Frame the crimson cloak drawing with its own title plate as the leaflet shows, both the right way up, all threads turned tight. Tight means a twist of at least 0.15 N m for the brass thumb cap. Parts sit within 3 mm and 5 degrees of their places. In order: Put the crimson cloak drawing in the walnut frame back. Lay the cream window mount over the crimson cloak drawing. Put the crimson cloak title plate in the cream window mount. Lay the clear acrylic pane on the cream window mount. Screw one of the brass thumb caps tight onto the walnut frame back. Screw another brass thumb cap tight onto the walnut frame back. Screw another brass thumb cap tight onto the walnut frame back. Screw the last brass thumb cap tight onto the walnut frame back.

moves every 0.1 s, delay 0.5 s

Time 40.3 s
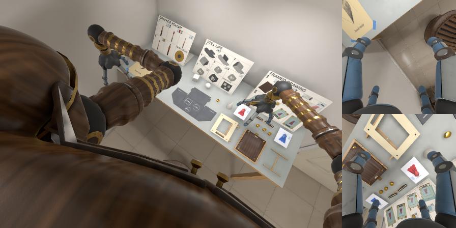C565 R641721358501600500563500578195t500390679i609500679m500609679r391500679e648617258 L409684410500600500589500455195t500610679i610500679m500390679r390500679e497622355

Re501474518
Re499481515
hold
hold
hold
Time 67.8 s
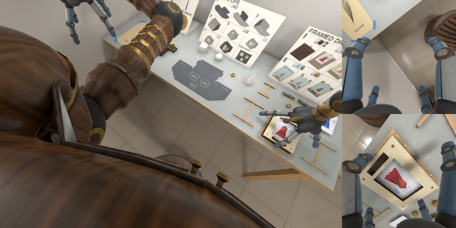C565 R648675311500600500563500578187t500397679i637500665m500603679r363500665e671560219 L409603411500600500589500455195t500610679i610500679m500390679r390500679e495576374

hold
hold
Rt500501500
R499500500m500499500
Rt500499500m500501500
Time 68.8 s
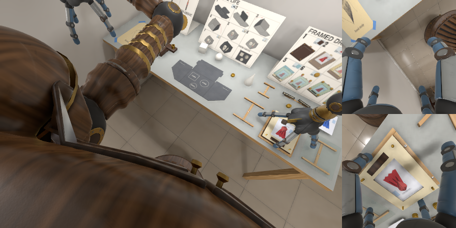C565 R647677311500600500562500578188t500396679i637500665m500604679r363500665e671561219 L409603411500600500589500455195t500610679i610500679m500390679r390500679e496576374

R499490500i507500494r493500494
Ri505500496
Ri503500497r497500497
hold
R499499499t500504500m500496500r499500499
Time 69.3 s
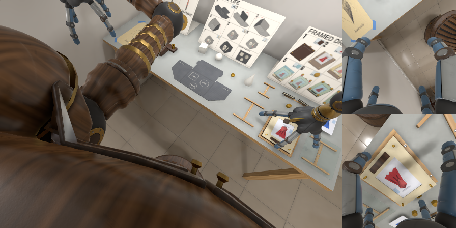C565 R648673311500600501562499578195t500390679i640500663m500609678r360500663e671559218 L409603411500600500589500455195t500610679i610500679m500390679r390500679e495576374

R500495500t500509500m500491500
R502491502499501500500t500512500i504500496m500488500
R509492508499502500500t500510500m500488500
R516496515500502500500t500507500m500488500e500500513
R519498518500502500500t500506500m500488500e500502515
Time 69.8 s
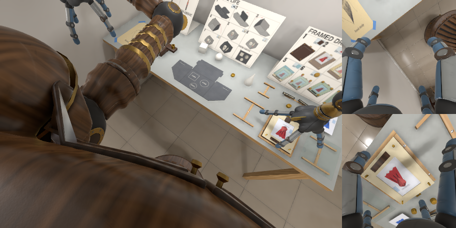C565 R648672311500600501562499578195t500391679i642500661m500608679r355500658e671558218 L409603411500600500589500455195t500610679i610500679m500390679r390500679e495576374

R520498519500502500500t500505500m500488500e500505516
R520499518500503500500t500506500m500488500e499506517
R520500518501503499500t500507500m500488500e499506517
R519499518501502499500t500508500m500488500e499507516
R521497518500502499500t500509500m500488500e499506518
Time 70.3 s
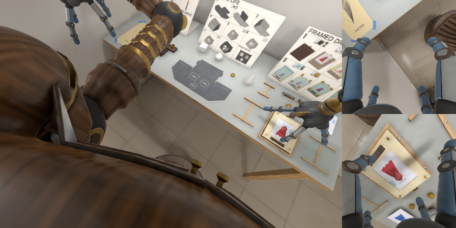C565 R654670317500600500564500577163t500406679i641500662m500589679r354500658e671558222 L409604411500600500589500455195t500610679i610500679m500390679r390500679e496576374

R519500518500503499500t500509500m500488500e497508520
R520499519501503499500t500509500m500488500e498507519
R520499519501503500500t500508500m500488500e498508520
R521497518t500508500m500488500
R519500517500502499500t500511500m500488500
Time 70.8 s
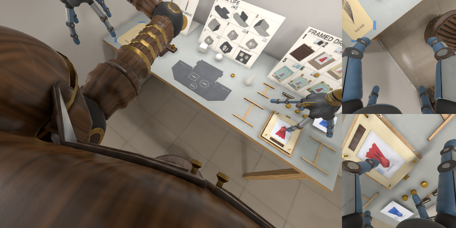C565 R666671327499600499568501573133t500418679i641500662m500571679r354500658e670562230 L409605411500600500589500455195t500610679i610500679m500390679r390500679e496577374

R520499518500503499500t500512500m500488500
R519499518500503499500t500512500m500488500
R520499518501503499500t500513500m500488500e494505523
R520499518501502499500t500513500m500488500
R519499518500502499500t500513500m500488500
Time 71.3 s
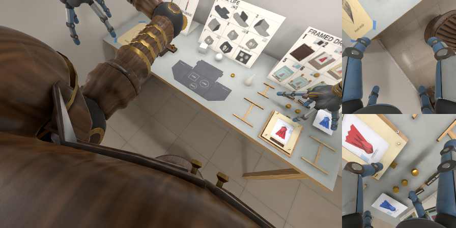C565 R677670338499600500572501570101t500432679i641500662m500553679r354500658e668564239 L409604411500600500589500455195t500610679i610500679m500390679r390500679e495577374

R517501516500503499500t500513500m500487500
R514501513t500513500m500494500
R508503507t500513500m500494500
R503504502t500513499m500496499
R500503500t500503498i505500496m500493497
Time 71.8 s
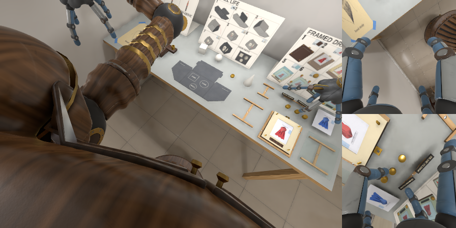C565 R688671348499600499575501566063t500453679i641500662m500535679r354500658e665569251 L409605411500600500589500455195t500610679i610500679m500390679r390500679e496577374

Rt500509495i502500498m500482492r505500504
Rt500504500i505500496m500500501r499500500
Rt500507498i502500498m500494497r502500502
Rt500512494i499500500m500485491r506500505
R500503499t500499502i504500496m500506502r499500499
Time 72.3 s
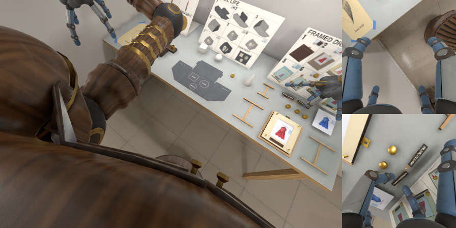C565 R693673352500600500576501565034t500472678i641500662m500525678r354500658e663572256 L409605411500600500589500455195t500610679i610500679m500390679r390500679e495577374

R500508500i505500496
R499512500i505500495
R499513499i505500496
R499510499i503500497
R499505499
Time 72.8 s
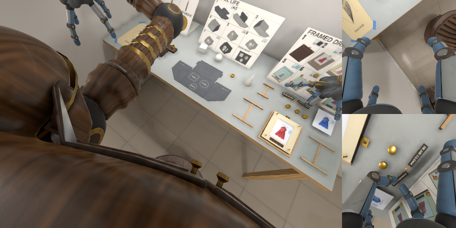C565 R693674352500600500576500565008t500483674i638500664m500510671r359500662e663572256 L409605411500600500589500455195t500610679i610500679m500390679r390500679e496577374

R499501499
Ri501500499
hold
hold
Rt500505500m500496501
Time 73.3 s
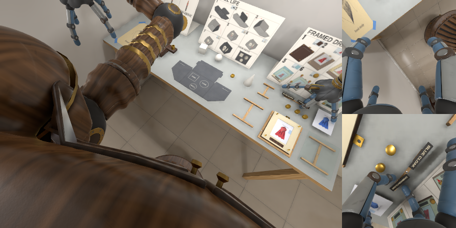C565 R693680352500600500576500565029t500476679i645500658m500524678r355500658e662576257 L409605411500600500589500455195t500610679i610500679m500390679r390500679e495577374

hold
Rt500505500m500495500
Rt500505500m500494500
Rt500505500m500494500
Rt500505500m500495500
Rt500501500
Rt500502498i498500502m500496497r502500502
Ri495500505r505500504
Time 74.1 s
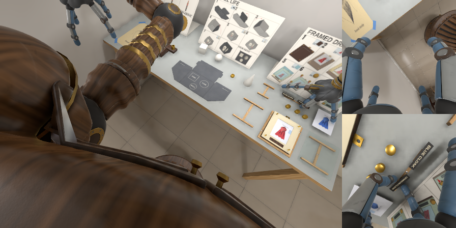C565 R693680353500600500576500565020t500481679i646500657m500520679r355500658e663576257 L409605411500600500589500455195t500610679i610500679m500390679r390500679e496577374

Rt500504498i493500506m500495498r506500505
Ri495500504m500496499r506500505
hold
Ri498500502r503500502
R499496499
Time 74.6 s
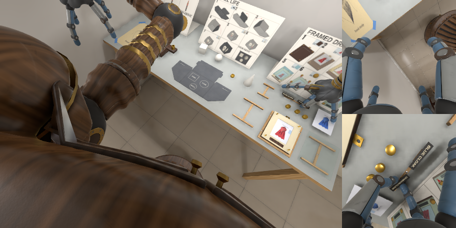C565 R693680353500600500576500565013t500484679i645500658m500516679r355500658e663576257 L409605411500600500589500455195t500610679i610500679m500390679r390500679e496577374

R499490499
R498483498i502500498m500495498
R495479495e502486496
R487482488500499500500
R476488478500498500500
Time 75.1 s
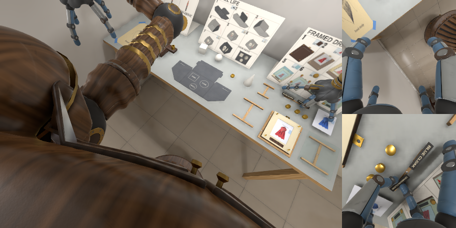C565 R693680352500600500576500565012t500484679i639500663m500516679r363500665e663576257 L409605411500600500589500455195t500610679i610500679m500390679r390500679e496577374

R468494469500497500500
R463498463500497501500e509491467
R461499461500497501500e507490466
R459499461500496501500e506491469
R459498461499496501500e504492471
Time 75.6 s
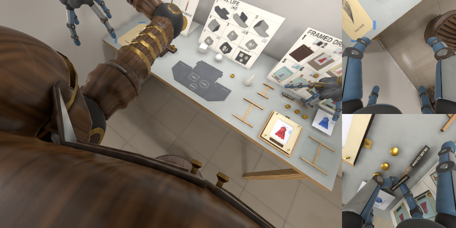C565 R689672349500600500575500566012t500485679i637500665m500516680r363500665e666569249 L409605410500600500589500455195t500610679i610500679m500390679r390500679e496577374

R459501460499497501500e503497473
R460499462500497501500e501494474 Le502499499
R460500461499496501500e501493475
R461500462499496501500e500496478 Le500503500
R462499465500497501500e499496481
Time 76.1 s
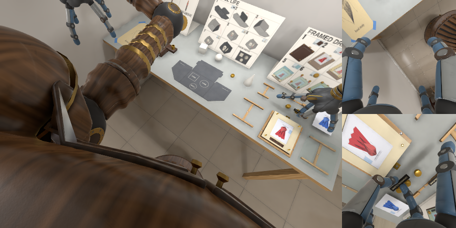C565 R669670329501600501571499570012t500485679i637500666m500516680r363500665e670562228 L409604411500600500589500455195t500610679i610500679m500390679r390500679e495577374

R465501468499497501500
R472499473499497501500
R478503478
R485506485500499501500
R491508492
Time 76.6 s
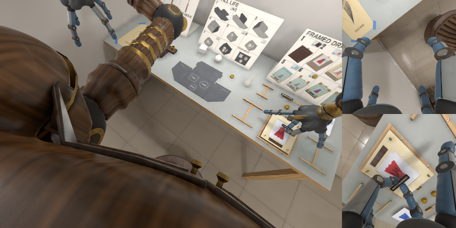C565 R648671308501600501566499575012t500485679i637500666m500516680r363500665e670559213 L409605411500600500589500455195t500610679i610500679m500390679r390500679e496578374

R496508496e500504506
R499506499499500500500e501503506
Re501502504
hold
hold
